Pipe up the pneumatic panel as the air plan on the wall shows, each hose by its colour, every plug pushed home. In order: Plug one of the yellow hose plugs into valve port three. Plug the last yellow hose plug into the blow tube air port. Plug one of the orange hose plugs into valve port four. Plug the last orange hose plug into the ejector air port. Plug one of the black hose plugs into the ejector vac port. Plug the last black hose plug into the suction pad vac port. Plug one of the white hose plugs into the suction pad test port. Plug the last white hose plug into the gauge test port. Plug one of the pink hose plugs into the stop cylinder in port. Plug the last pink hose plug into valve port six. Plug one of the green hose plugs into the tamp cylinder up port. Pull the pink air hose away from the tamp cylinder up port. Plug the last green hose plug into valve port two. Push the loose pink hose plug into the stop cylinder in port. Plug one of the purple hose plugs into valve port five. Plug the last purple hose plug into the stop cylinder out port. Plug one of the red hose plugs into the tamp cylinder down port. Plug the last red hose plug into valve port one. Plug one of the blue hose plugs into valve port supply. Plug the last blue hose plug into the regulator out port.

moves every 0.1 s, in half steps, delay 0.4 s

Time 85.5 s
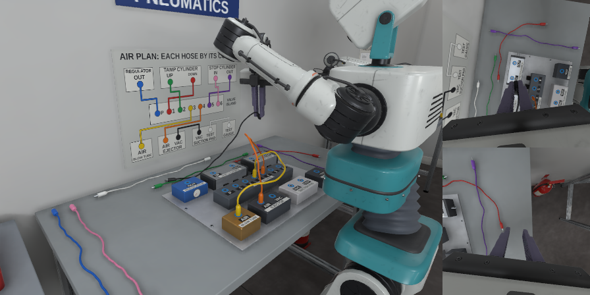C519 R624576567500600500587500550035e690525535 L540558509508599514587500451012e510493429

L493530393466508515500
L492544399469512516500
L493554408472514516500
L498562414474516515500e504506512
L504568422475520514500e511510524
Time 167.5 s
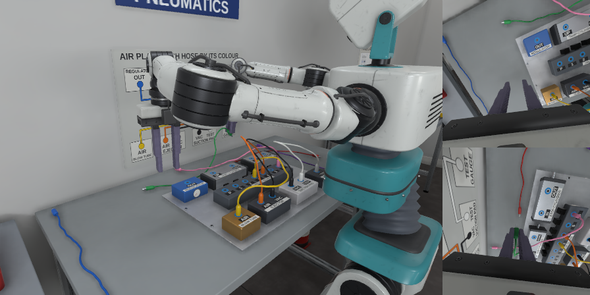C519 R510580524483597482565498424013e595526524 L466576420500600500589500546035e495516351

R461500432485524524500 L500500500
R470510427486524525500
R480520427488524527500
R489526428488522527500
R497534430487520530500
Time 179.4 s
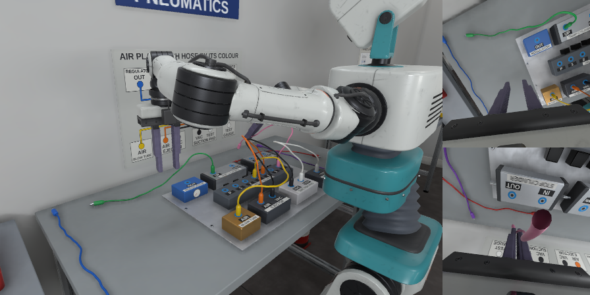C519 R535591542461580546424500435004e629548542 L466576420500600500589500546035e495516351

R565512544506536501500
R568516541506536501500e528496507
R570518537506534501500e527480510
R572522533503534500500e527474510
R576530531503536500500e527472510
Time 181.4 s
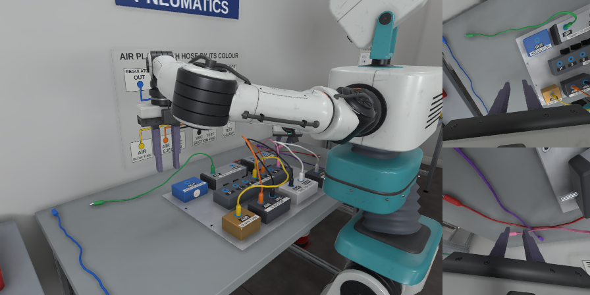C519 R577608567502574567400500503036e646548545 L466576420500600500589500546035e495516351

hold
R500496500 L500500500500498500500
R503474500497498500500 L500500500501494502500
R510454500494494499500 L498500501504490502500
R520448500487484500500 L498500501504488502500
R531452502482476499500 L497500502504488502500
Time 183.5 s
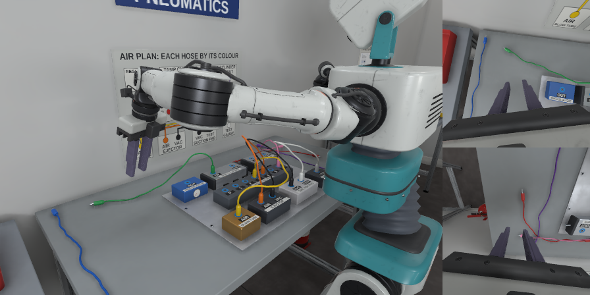C519 R608583567487598517423501437036e689531536 L437583430470594515545500589035e493517354

R536482501489474486500 L432526526506470521500
R521490502493482490500 L438528524504472522500
R508496501497488492500 L446526521502472523500
L454526519501470522500
R501500502 L462530516500470520500e491530562
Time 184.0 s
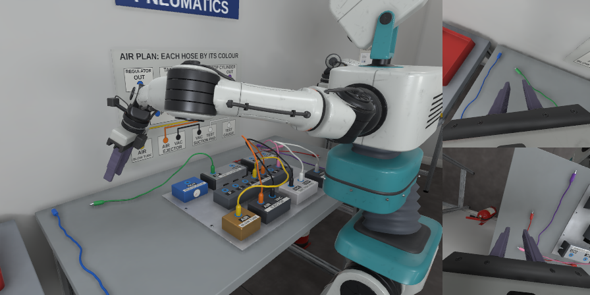C519 R623576566497600502442500418036e691530535 L417590438450586509518500598035e488517368

L470536513500472520500
R500500500 L477540510499474518500
L488536507498484511500
L497532502499494506500
L500520500
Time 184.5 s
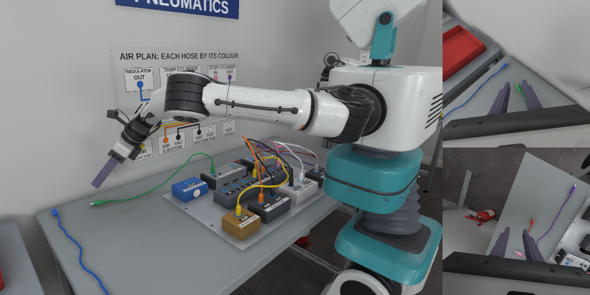C519 R624576567500600501447501415036e689530536 L405599443434575494490500599035e485524386

L500510500
hold
hold
hold
L502516499
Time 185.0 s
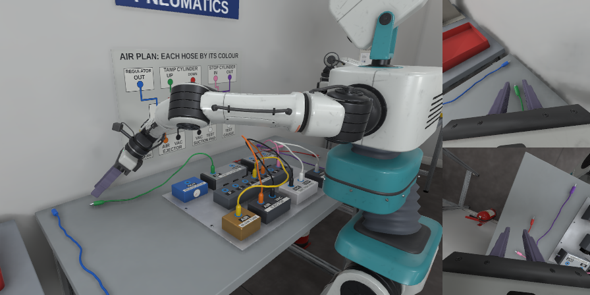C519 R624576567500600501447501415036e689530536 L404606443431571488482499598035e485528392

L502532499498500501500
L500534500
L501528502
L501520502
L500514500
L500508500
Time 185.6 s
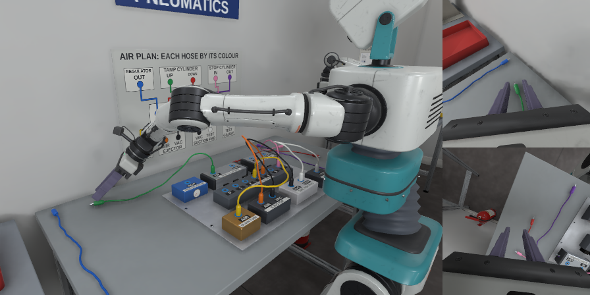C519 R624576567500600501447501415036e689530536 L404611443430571487482500598035e485531394

hold
L500500500
L500500500500500500465
hold
hold
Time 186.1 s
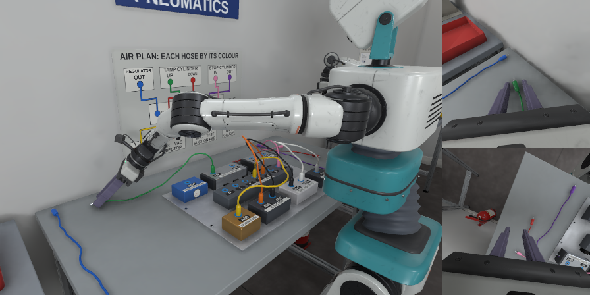C519 R624576567500600501447501415036e689530536 L404615443430570487482500598035e486533395

hold
hold
hold
hold
hold
hold
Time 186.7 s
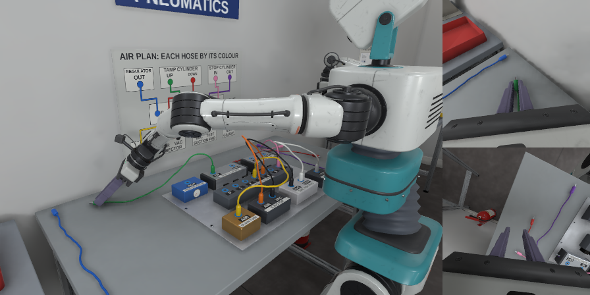C519 R624576567500600501447501415036e689530536 L404615443430570487482500598013e486533395

hold
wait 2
L506474501500500497500
L514452502501498492500
L535446504503494480500
L556454511506490471500
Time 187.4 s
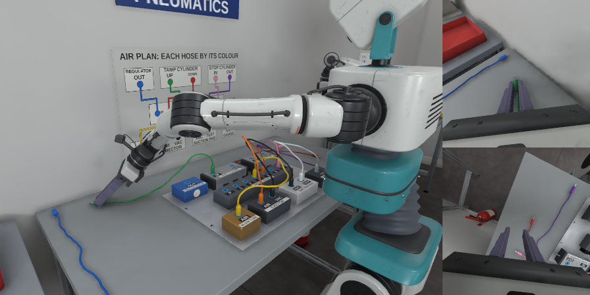C519 R624576567500600501447501415036e689530536 L404615443430570487482500598013e486533395

L568462514506490468500
L575470514506490465500
L581476514506490465500
L588478517508492467500e500480497
L594480519509492466500e501482492
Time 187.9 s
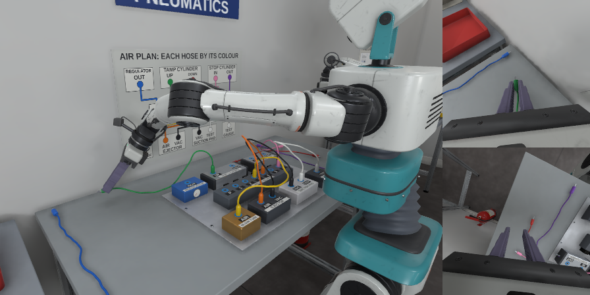C519 R624576567500600501447501415036e689530536 L415602445446583487477500597013e485525391

L599482519509492466500e501484492
L603482521509492466500e502490489
L607482520511494464500
L609484519511494464500
L607484520511494464500
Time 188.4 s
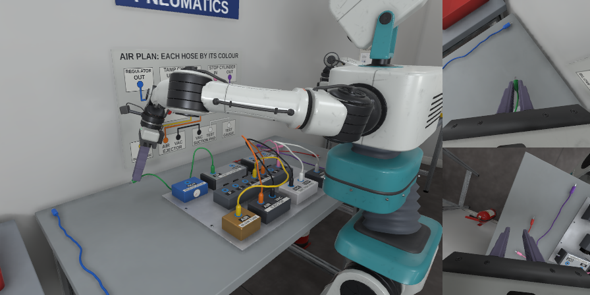C519 R624576567500600501447501415036e689530536 L440596450475596491469501595013e486520388

L607484520511494464500
L605484517511494464500
L602486516512494466500
L599488516512492466500
L598490514512492466500
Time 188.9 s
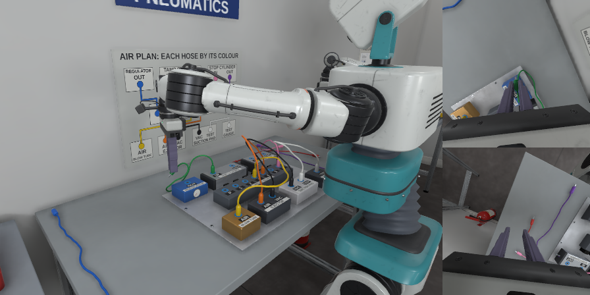C519 R624576567500600501447501415036e689530536 L469591455507600501465502593013e486520383

L594490512512492466500
L590494513515492466500e502512473
Re499494498 L585496514516492468500e503518470
L581502512516492468500e503526468
L577510510514490469500
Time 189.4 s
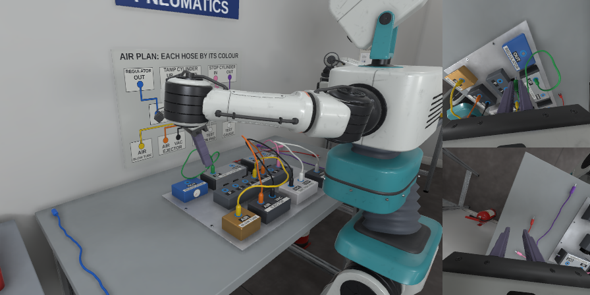C519 R624576567500600501447501415036e689530536 L497588459537592513459503591013e486524377

L566526508514490472500
L552540506513492478500
L528540504508494487500
L508532501
L502520499
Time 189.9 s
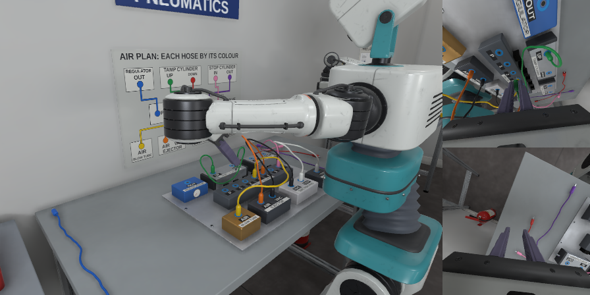C519 R624576567500600501447501415036e689529536 L519590462559575529452503588013e487530368

L500510500
hold
hold
hold
L501504502502500499500
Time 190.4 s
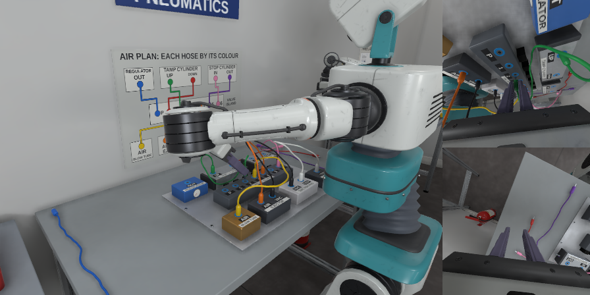C519 R624576567500600501447501415036e689529536 L522597463563570533450503587013e487534367

L503510500
L503512500
L500512500
L500510500
L500510500
hold
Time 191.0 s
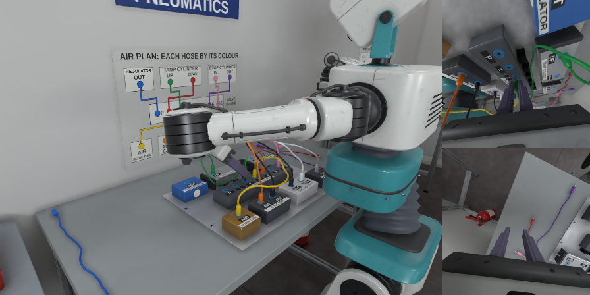C519 R624576567500600501447501415036e689529536 L523599463563570534450503587013e487535367

hold
hold
L500514500
L500524500
L500528500
L499532498
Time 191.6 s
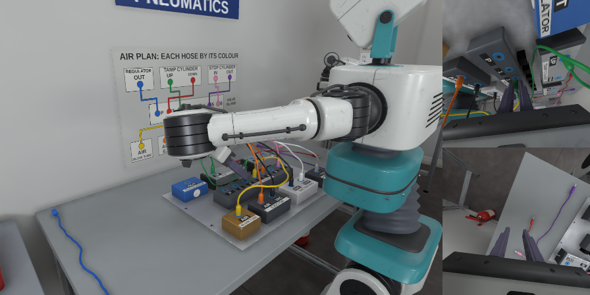C519 R624576567500600501447501415036e689529536 L523600463563570534450503587013e487535367

L499532498
L499528498
hold
hold
L499516498
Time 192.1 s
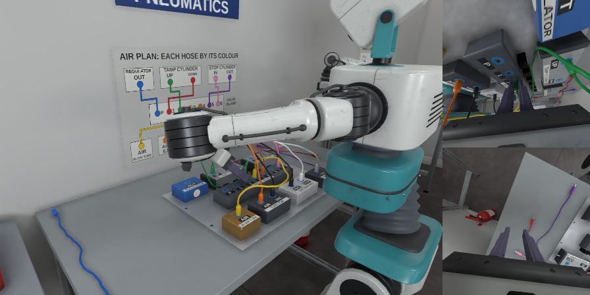C519 R624576566500600501447501415036e689529536 L523603463564568535451502587013e487537368

L499508498
L499502498
L497498500498500504514
hold
hold
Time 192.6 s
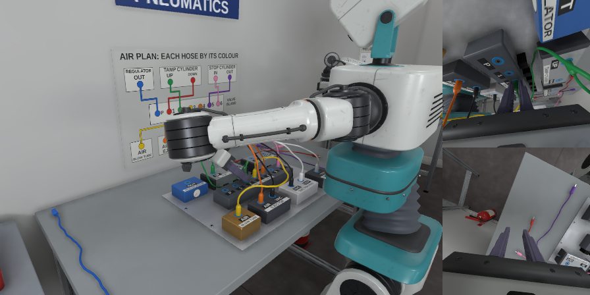C519 R624576567500600501447501415036e689529536 L523603463564569534450503587013e487537368

hold
hold
L499498498
hold
hold
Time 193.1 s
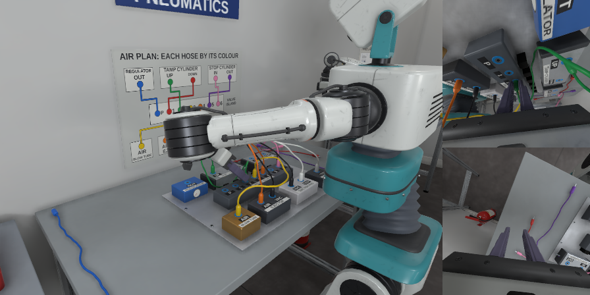C519 R624576567500600501447501415036e689529536 L523602463563570534450502587027e487536368

hold
R483512510499490498500 L483482490
R463522520498482497500 L466464481498504501500
R443530528498474497500 L457464472495516506500
R434534532498468497500 L457474470492526513500
R431536534498466494500 L463482470492530516500
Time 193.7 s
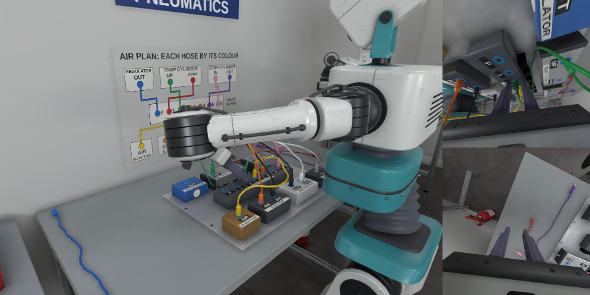C519 R624576567500600501447501415036e689529536 L522602463563570534450502587027e487536367

R429536536498466491500 L468488474493532518500
R430534533499466488500e448504514 L469492476496532518500e494478529
R432534529500468487500e402504513 L472494476496532518509
R436528528500468483500 L475494476496532518500
R442528523500470480500 L474494479498532517500
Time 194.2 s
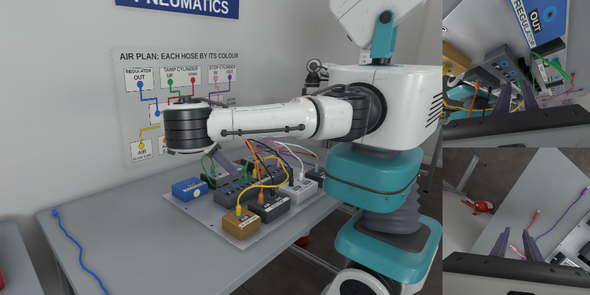C519 R609584574504600498470499405036e672531543 L512594455561577520465503594027e487532369

R453524518503472480500 L474492479499532516500
R461520512504470479500 L473490478499532516500
R469516508504472479500 L473492478501532514500
R475514506504472479500 L473492480502532513500
R480512503507472480500 L474490479504534515500
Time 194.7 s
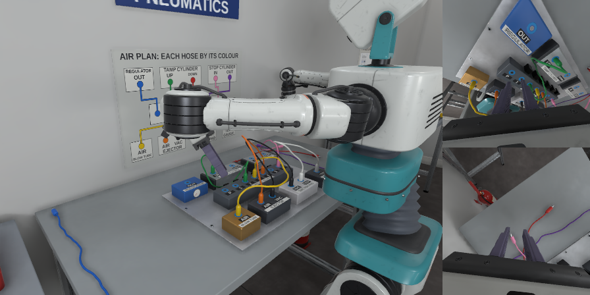C519 R589594582521598500503499400036e639532546 L503592448549587499498502600034e486526376

R484510499509474478500 L473488478504534515500
R489512498509474478500 L472488479505532514500
R489514496509474478500 L470488480504532512500
R491518494510474480500 L469486476506534511500
R495522496510478483500 L466484475507534512500
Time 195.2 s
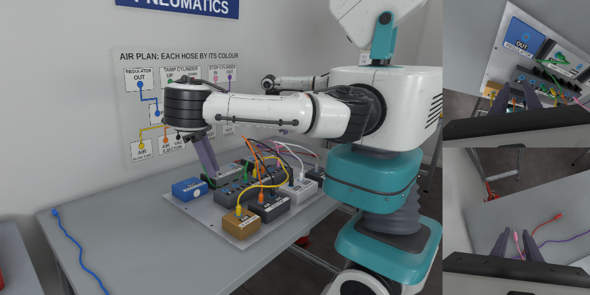C519 R582598584539591512530500405036e621533542 L496589442534593488529502596036e486524376

R498526497506486488500 L465484474508532511500
R499528498504492495500 L462484473507532510500
R499518498 L458484471507534510500
R500508500 L457482470510534510500
R500504500500500500500 L458482467512532509500
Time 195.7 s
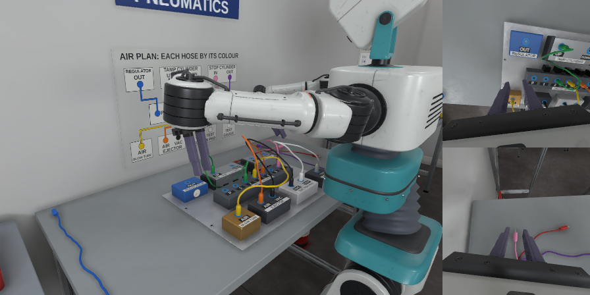C519 R580603583551581530551500414036e615536539 L487585436518597485558502581036e487522371

L456482468510532507500
L457482470510534507500
L460482470509534506500
L469486476508532504500
L478490481507528502500
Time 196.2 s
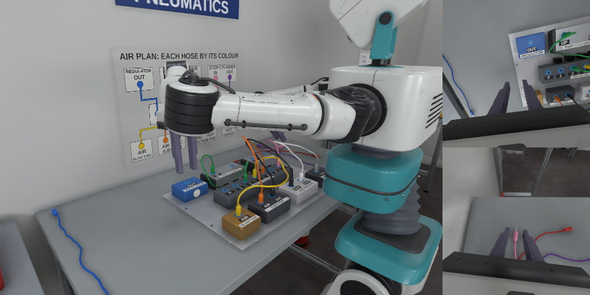C519 R580606583551580532553500415036e615538539 L475580427505599491580501559036e490523360

L487494490506522501500
L494496495503516500500
hold
hold
hold
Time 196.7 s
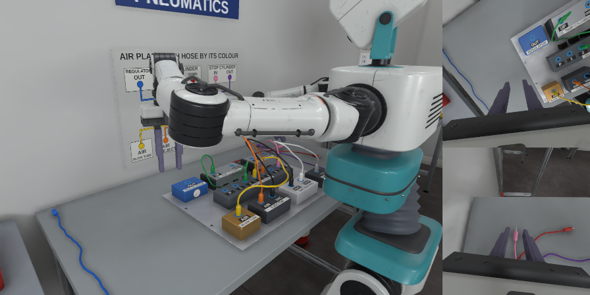C519 R580607583551580532553500415036e615538539 L467576421500600499594500533036e493524352

R500516500
R500534497500498503500
R500536497
R500526500
R500520500
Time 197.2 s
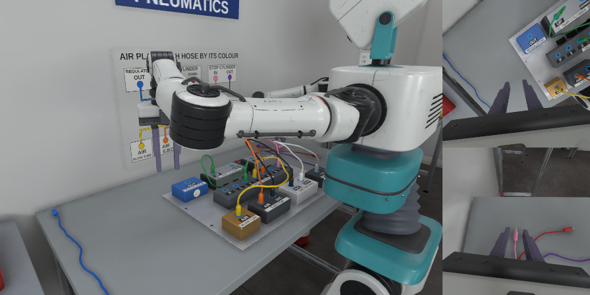C519 R580607583551580532553500415036e615538538 L466576420500600500596500528036e493524352

R500514500
R500508500
hold
hold
R500498500500500500464
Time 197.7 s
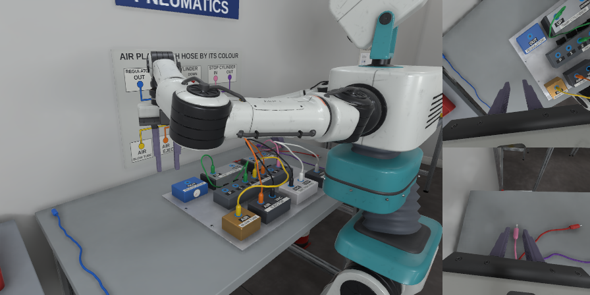C519 R580615582550580532554500416036e615542538 L466576420500600500596500528036e493524352

hold
hold
hold
hold
hold
hold
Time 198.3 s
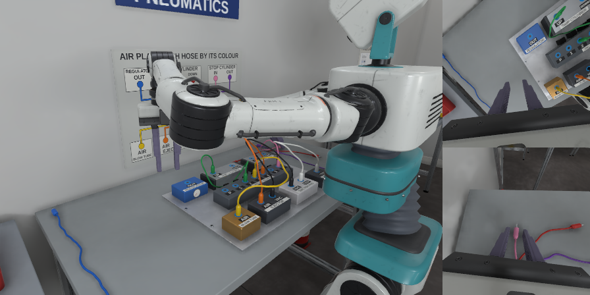C519 R580615582550580532554500416017e615542538 L466576420500600500596500528036e493524352

hold
R496476498497498502500
R492454496493494508500
R485450494488490517500
R480460490482488523500
R475468486481486524500
R471472484481486524500
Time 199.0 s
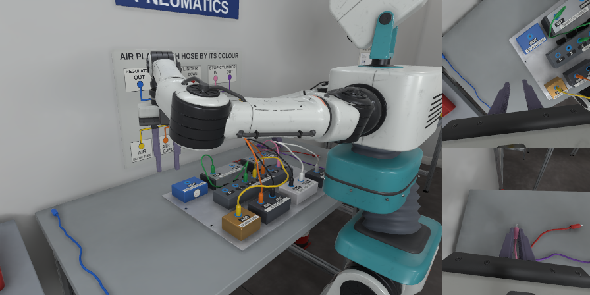C519 R579611582548582532555500416012e618539540 L466576421500600500596500528036e493524352

R470476480478486524500
R468476477476484525500
R466476471478484524500
R461476464477486522500
R456474455474486522500
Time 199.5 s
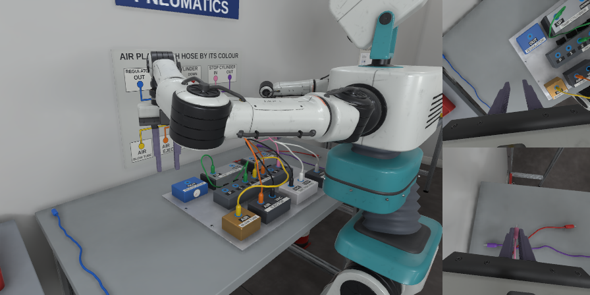C519 R572601579525594522565500424012e628533544 L466576420500600500596500528036e493524352

R452472446474486522500 L500500500
R446472435476486521500
R444472425476486521500
R444476415473486520500
R444480409472484519500
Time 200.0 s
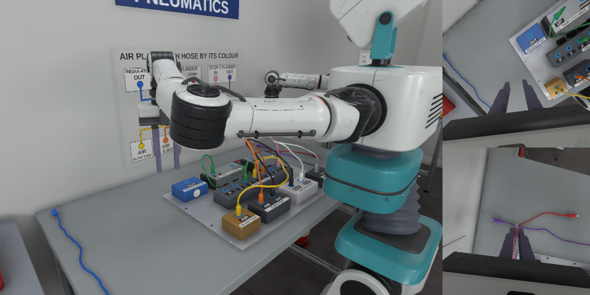C519 R562594568502600501575499434012e632533545 L466576420500600500596500528036e493524352

R449484408470484517500
R454486412470486517500
R463494420472486516500
R467498430472484516500
R474502439469486516500
